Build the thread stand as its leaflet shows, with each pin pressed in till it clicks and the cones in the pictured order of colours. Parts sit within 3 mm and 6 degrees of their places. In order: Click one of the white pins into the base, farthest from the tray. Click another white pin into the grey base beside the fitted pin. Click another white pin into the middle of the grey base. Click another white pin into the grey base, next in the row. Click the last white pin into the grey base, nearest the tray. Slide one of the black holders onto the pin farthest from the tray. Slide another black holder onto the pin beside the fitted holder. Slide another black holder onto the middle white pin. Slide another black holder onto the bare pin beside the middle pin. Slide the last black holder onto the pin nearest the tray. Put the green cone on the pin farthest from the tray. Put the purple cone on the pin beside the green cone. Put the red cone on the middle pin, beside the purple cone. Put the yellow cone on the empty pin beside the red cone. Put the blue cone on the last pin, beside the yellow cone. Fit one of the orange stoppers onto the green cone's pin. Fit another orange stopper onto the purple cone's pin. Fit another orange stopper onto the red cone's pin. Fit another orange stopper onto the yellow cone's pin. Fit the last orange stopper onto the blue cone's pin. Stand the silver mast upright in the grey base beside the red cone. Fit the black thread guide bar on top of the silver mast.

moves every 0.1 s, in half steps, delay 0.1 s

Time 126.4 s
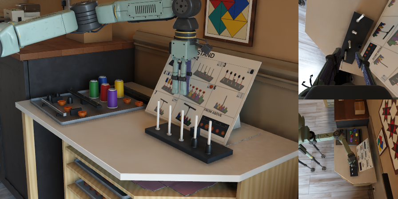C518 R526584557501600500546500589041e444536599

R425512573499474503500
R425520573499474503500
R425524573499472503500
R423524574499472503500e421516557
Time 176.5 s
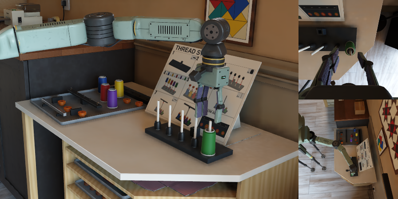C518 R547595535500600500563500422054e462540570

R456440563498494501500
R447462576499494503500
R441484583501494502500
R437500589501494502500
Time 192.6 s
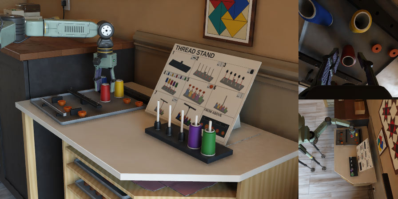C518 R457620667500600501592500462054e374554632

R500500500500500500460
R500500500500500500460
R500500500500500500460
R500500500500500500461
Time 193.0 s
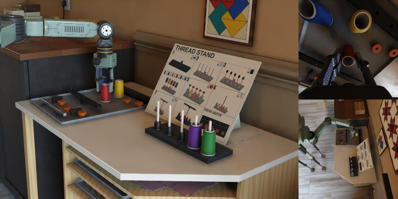C518 R457620667500600500592500462038e374554632

hold
hold
hold
R501486497
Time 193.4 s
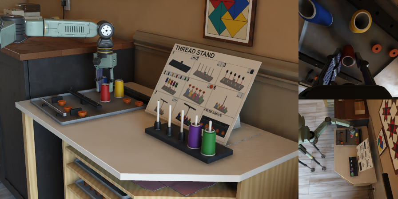C518 R457620667500600501592500462037e374554632

R504464494e500492500
R517448475e506480499
R535446445e517470499
R548452426499498503500e525474498
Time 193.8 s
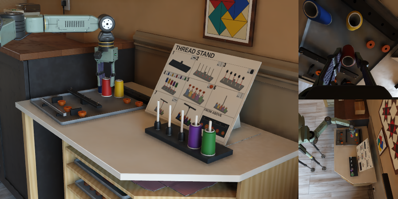C518 R461610661501600501592500462037e375550631

R554460415498496501500
R557470411498496501500
R559474410498496501500
R558474413500494500500
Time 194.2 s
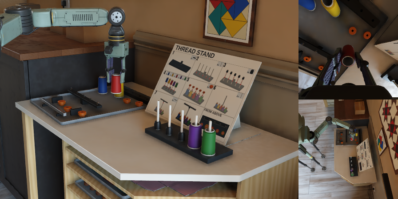C518 R473603642500600500594501465037e384545631

R560472408499494498500
R557472411499496498500
R559472410500496500500
R559472410498494501500
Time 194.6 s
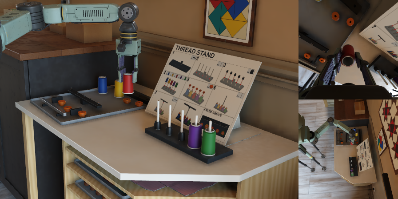C518 R486596622500600501595500469037e396541629

R559472410498494501500
R558472413500496500500
R559472410499496498500
R557472411499494498500
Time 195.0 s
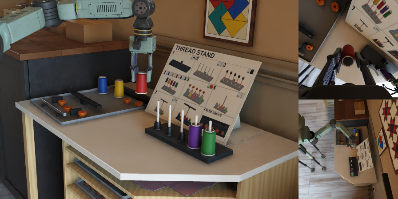C518 R500590602500600500596500473037e412537623

R557472411499494498500
R558472409500496500500
R559474410500496500500
R558474413500494500500
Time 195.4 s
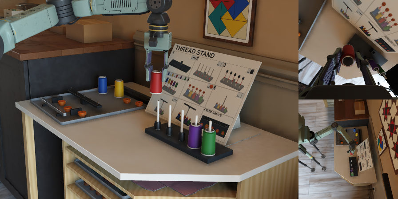C518 R512584582499600500597501476037e428533613

R559472410
R559476410501496497500
R555482416
R546498427
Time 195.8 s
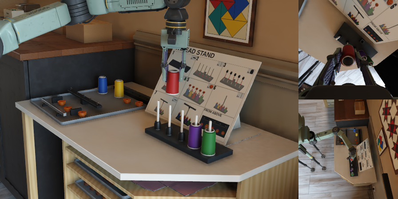C518 R525579563499600500598501480037e444531598

R531524451
R518538472
R509538490
R502528499
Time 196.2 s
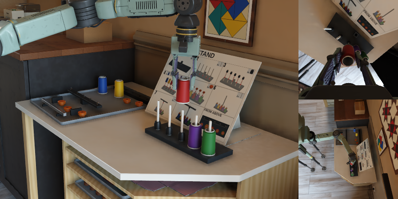C518 R530585555500600501598500480037e449534593

hold
R498502501
hold
R500500500
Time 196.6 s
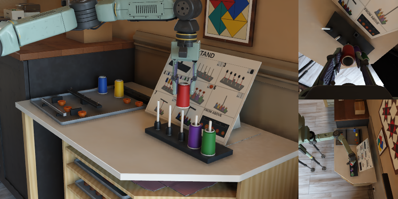C518 R530587556500600500598500480037e449535594

hold
hold
R500518500
R500540500
R500558500
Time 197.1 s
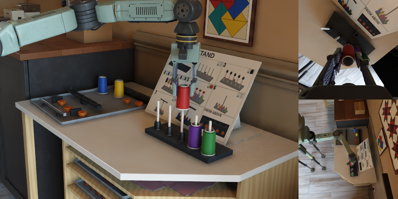C518 R530591556500600500598500479037e449537594

R500564500
R500560500
R500556500
R500548500
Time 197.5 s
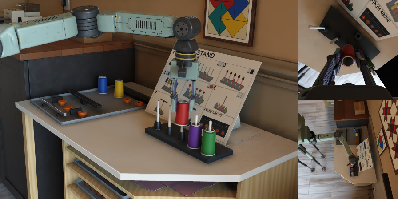C518 R530605556500600500598500480037e449543595

R500540500
R500534500
R500534500
R500528500
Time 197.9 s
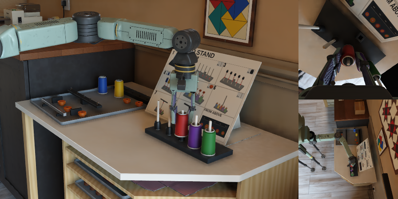C518 R530613556500600500598500480037e449548596

R499522498
R499512498
R500504500
hold
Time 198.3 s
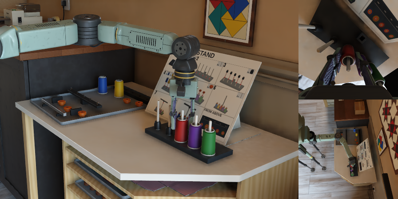C518 R530616555500600500598500480037e450549596

hold
hold
R500502500500498500516
hold
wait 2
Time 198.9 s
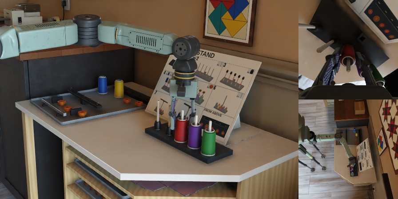C518 R530617555500600500598500480049e450549596

hold
hold
R501486502
R501462502
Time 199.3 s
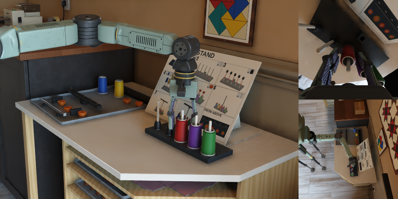C518 R530615556500600500598500480054e449549596

R500432504
R497410508
R496402521
R494400536
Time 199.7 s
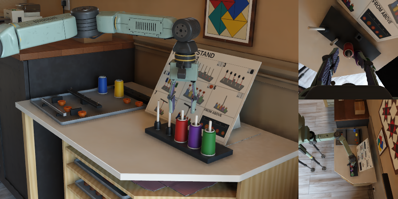C518 R530597558500600500598500480053e448540596

R490416555
R486436576500502500500
R483462593
R480490603
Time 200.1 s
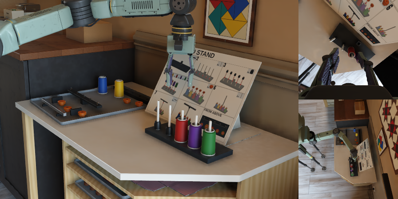C518 R527583574501600500598499480053e441533602

R478508608
R474514608
R470514603
R465514603
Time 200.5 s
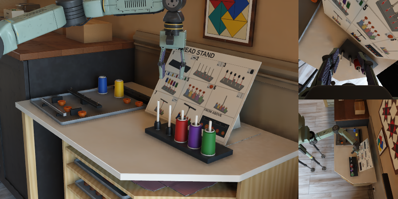C518 R521585597500600500598500479053e432535611

R461516603
R456516603
R454516597
R448516595501502502500
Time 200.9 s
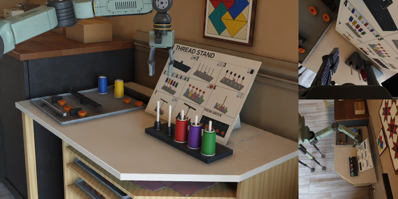C518 R511588620501600500598499480053e421537619

R446514594
R445514592
R443516593
R441516594
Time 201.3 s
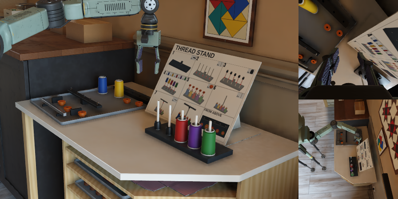C518 R499592640500600500598500478053e410539624

R441514594
R442514591
R442514591
R441516594
